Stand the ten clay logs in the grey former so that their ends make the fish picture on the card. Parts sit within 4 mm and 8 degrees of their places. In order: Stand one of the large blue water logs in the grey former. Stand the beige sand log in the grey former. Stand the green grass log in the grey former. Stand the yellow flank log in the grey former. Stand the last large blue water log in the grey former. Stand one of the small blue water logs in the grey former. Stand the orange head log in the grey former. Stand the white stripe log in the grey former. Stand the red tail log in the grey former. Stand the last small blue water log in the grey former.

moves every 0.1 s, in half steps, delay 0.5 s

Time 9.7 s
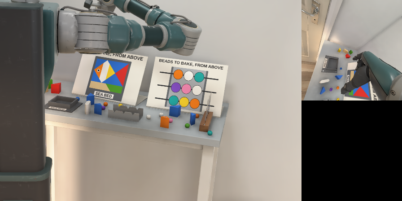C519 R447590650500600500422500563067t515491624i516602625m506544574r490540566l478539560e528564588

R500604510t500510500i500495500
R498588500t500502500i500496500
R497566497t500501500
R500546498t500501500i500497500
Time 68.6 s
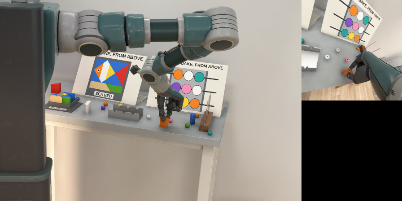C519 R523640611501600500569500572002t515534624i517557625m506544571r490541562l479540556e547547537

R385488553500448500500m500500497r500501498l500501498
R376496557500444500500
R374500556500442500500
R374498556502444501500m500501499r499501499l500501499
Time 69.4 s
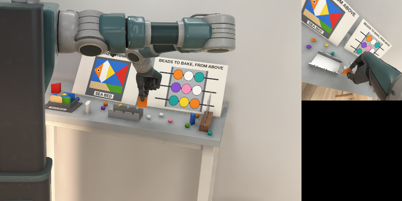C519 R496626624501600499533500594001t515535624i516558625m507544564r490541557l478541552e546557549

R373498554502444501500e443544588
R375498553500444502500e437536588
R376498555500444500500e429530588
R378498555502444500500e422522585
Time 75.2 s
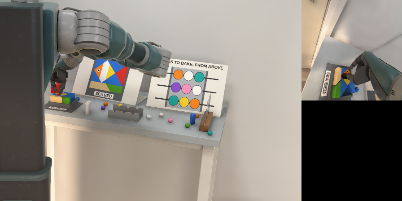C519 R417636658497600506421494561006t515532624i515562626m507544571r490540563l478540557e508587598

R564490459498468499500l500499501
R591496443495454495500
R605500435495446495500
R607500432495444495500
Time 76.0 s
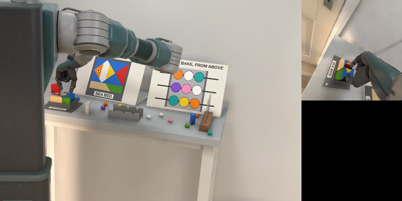C519 R429633651498600504410496544019t515523624i515570626m506544574r490540566l478539559e519581593

hold
R500504498
hold
hold
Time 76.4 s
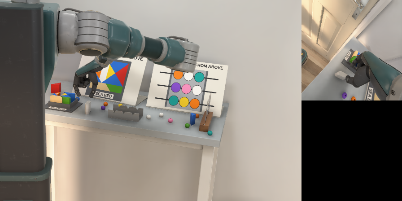C519 R447634639500600500401500513019t515523624i515570626m506544574r490540566l478539559e529578583

hold
R497508497t500505500i500495500
R498516499500502500500
R498520499i500495500
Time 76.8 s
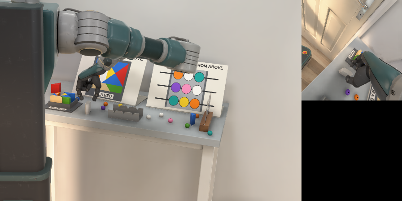C519 R449636638500600499400500509019t515523624i515570626m506544574r490540566l478539559e529578582

R498518499t500503500i500494500
Rt500503500i500495500
Ri500494500
Rt500504500i501494500
Ri501494500
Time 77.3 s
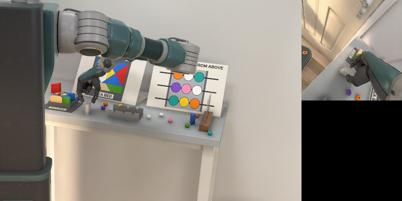C519 R449639638500600499401500510013t515527624i516566626m506544574r490540566l478539559e529579582

Rt500504500
Rt500502499i500495498
Rt501507498i501492497m500500498r500500498l501500498
Rt501511496i502488495m500500497r500500497
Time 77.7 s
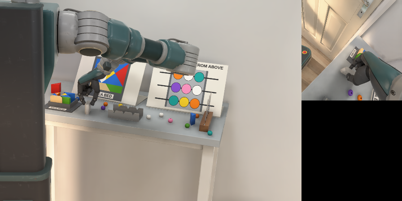C519 R449641638500600499401500510007t515530624i516560626m506544574r490540566l478539559e529580582

Rm500500497l501501497
R500494498t501512497m500500497r500500497
R500482498m500500497r500500497l501500498
R498458499m500500497l500500498
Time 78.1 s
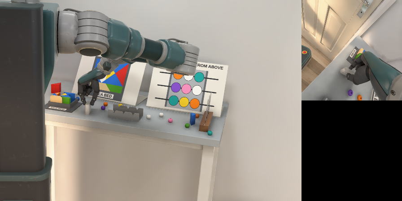C519 R449640638500600499401500510005t515530624i516557626m506544574r490540566l478539559e529580582

R494432499m500500497r500500497l500500498e507474502
R480426509500504500500e498474515
R458444523500508498500m500500497r500501497l500501498
R427470539499512496500
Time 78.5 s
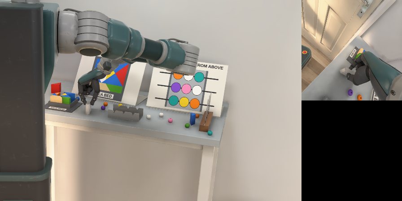C519 R449640638500600499401500510004t515531624i516556625m506544571r490540562l479540556e529580582

R400488555499514496500m500500497r500501498l500501498
R390500562499516496500
R397506560499516496500m500501497r500501499l500501498
R420508544501514498500
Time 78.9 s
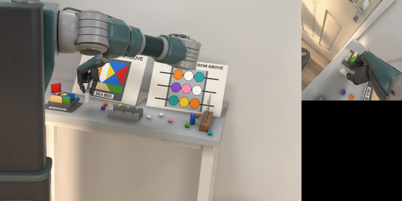C519 R447628640500600499401500512004t515532624i516557625m506544567r490540560l479540554e529575583

R452506524502510500500
R478504510r500501499
hold
hold
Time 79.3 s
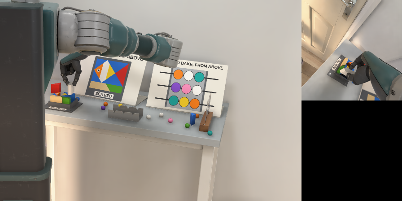C519 R428626651503600498402503522004t515532624i516557625m506544564r490541557l478541552e516578596

hold
Re500494502
R500504498502502501500
R500508498505504503500
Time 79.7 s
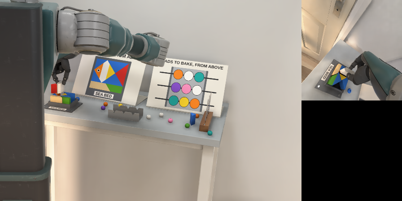C519 R420627656504600498404504528004t515532624i516557625m506545563r490542556l478542551e506579603

R499512496504504501500
R500510498
R500510498
R498512499
R498512499
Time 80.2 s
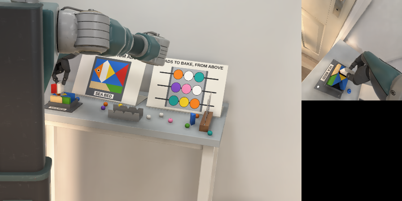C519 R420628656503600499404503528004t515532624i516557625m506545563r490542556l478542551e506579603

R498512499
R500510498
R499510496
R499510496
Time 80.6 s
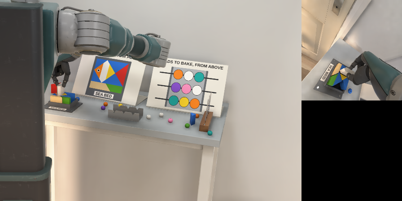C519 R420630656503600500405502530004t515532624i516557625m506545563r490542556l478542551e507580602

R498512499t502512497r499501500
R498512499
R498510499
R497506497
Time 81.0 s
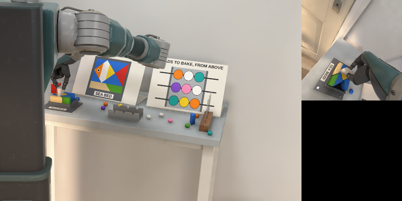C519 R420633657503600500405502530004t515532624i516557625m506545563r490542556l478542551e506581602

R497504497
hold
hold
hold
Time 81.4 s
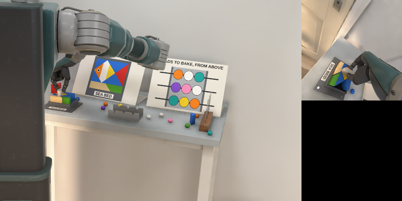C519 R420635657503600500404502530004t515532624i516557625m506545563r490543556l478542551e506582602

R500500498t501507498i501493498
Rt500501500i500499500
Rt500499500i500501500
Rt500499500i500502500
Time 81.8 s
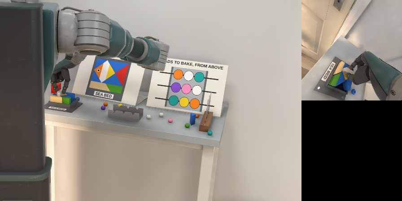C519 R420636656503600500405502530004t516532624i516557625m506545563r489543556l478542551e506583602

R498498499t500498500i500502500
R498496499t500498500i499503500
R498488500500502500500t500493500i499511500m500499503r500499502l500499502
R497482505t500489500i499514500m500499504r500498504l500499503
R492482525500504500500t500493500m500499508r500498507l501498506
R484486551500506500500m500500505l501499504
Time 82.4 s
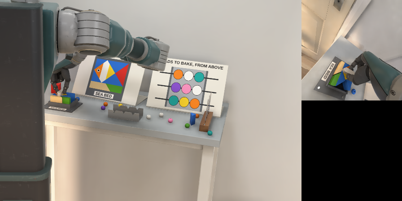C519 R420636656503600500405502530008t515529625i516558626m506545563r489543556l478542551e506583602

R474492585500512502500m500500506
R468496611500516502500m500500504r500500502l500500502e416492545
R467500617500516502500r500500502e400490547
R470500610500516500500m500500502e395488540
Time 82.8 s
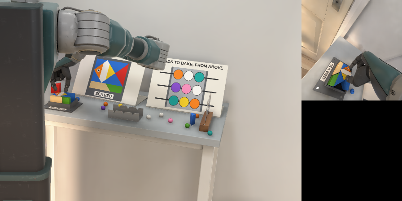C519 R420634657502600500405502531021t515522625i515570626m506544566r490541559l478541553e506582602

R476510580500512500500r500500502l501500502e410494526
R484516551502508501500
R493516522
R499510506
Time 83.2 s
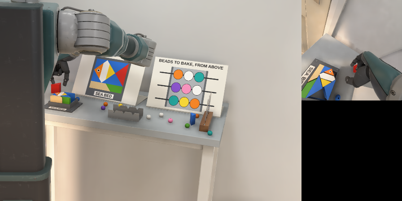C519 R414633679501600499408501540024t515520625i515574626m506544573r490541564l478540557e490580611

R500504500
hold
R497500497
hold
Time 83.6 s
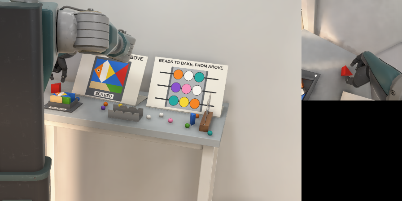C519 R410636691500600499411501545024t515520625i515574626m506544574r490541566l479540559e476580614

hold
hold
R500508498t500503500i500496500
R500516498500502500500t500506500i500494500
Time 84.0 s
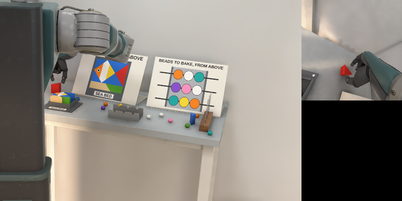C519 R410637692500600499411500545024t515520625i515574626m506544574r490541566l479540559e476580614

R499520496i500494500
R497516497t500505500i500494500
Rt500505500i500494500
Rt500505500i500494500
R500498498t500505500i500493500
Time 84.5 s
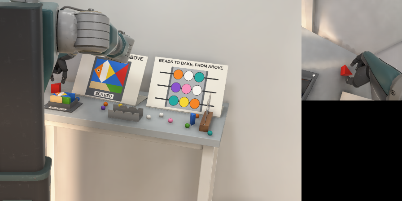C519 R411637692500600499411500545023t515521625i515573626m506544574r490541566l479540559e476581614

Rt500505500i501493500
Rt500503499i501495499
R499500496t500508498i501492497m500500498r500500497l500500498
Rt501511496i502490495m500500497
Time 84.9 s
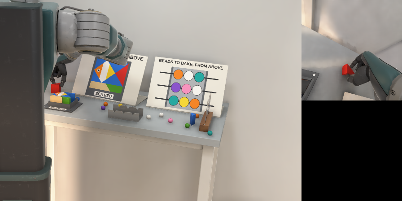C519 R410641692500600499411500546012t515527625i515565626m506544574r490541566l479540559e475582614

Ri501490496l501500497
Rt501513497i502488497m500500497r500500497
Rm500500497l501501498
Rm500500497r500500497l500500498
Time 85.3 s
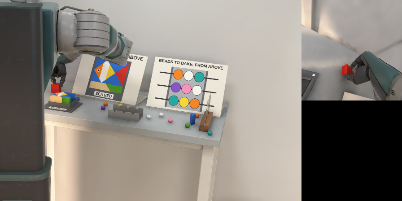C519 R410641692500600499411500546008t515530625i516561627m506544574r490541566l479540559e475582614

Ri502487496m500500497r500500497l500500498
R499498496t501513496m500500497l500500498
R499488496m500500497r500501497l500501498
R499476496
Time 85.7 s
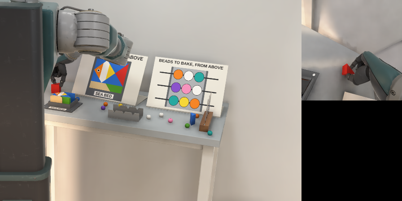C519 R411641692500600499411500546007t515531624i515561625m507544571r490541563l479540556e475582614

R499448496500502500500m500500497r500501498l500501498
R501426494500508500500
R505428486500524500500m500501498r500501498
R510450475500538500500e556472494
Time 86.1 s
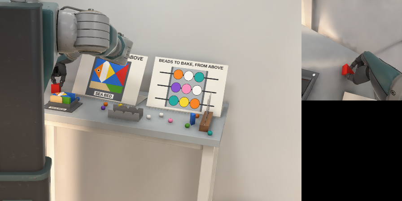C519 R410641692500600499411500546006t515531625i516561626m507544567r490541560l479540554e475582614

R516474465500554500500
R520488462500564500500
R519498458499570502500
R519500458499572502500
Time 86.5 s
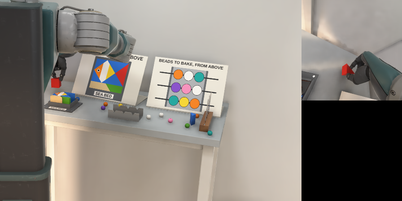C519 R411632691500600499412500548006t515531625i516561626m507544564r490542557l478541552e478579614

R519502458498574500500
R519500458500574500500
R519500460500574498500
R521500460500572498500
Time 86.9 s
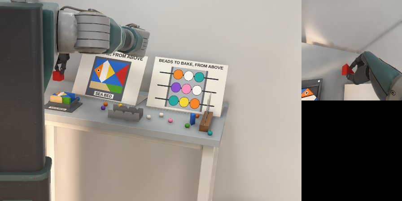C519 R414625686500600500433500575007t515531625i516561626m507545563r490542556l478541551e491574612

R519500458500572498500e477508508
R519500458498572499500e473508509
R519500458498574499500e466510511
R521502460498574499500
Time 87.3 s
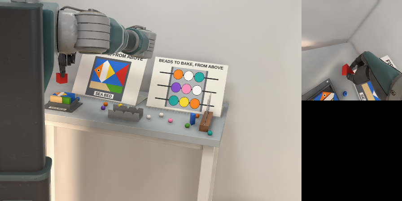C519 R419625677499600501484499599007t515531625i516561626m507545563r490542556l478541551e495576610

R519500458498574499500
R519500458498572499500e463508509
R519502458497572497500e468484514
R519500458497572497500e471438526
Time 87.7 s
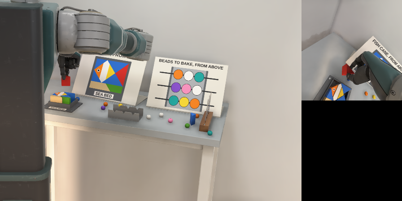C519 R423625669499600501533499594007t515531625i516561626m507545563r490542556l478541551e491578611

R519500460498572499500e478418526
R520498462498568499500e481420521
R517506469496554499500e484452512
R511514477496538499500e483474508
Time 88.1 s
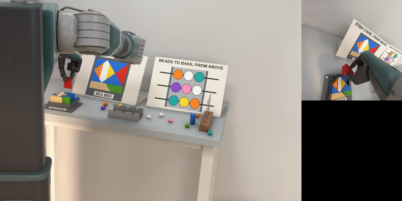C519 R427625663500600502571499571007t515531625i516561626m507545563r490542556l478541551e486581612

R503526487496522499500e488488503
R499532494e488492503
R497530497e490494502
R499520496e491490504
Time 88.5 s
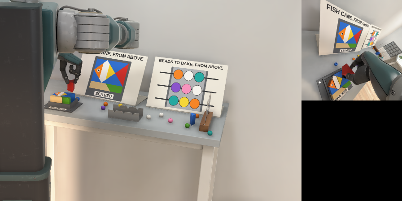C519 R432626655502600502595498530007t515531625i516561626m507545563r490542556l478541551e481568616

hold
hold
hold
hold
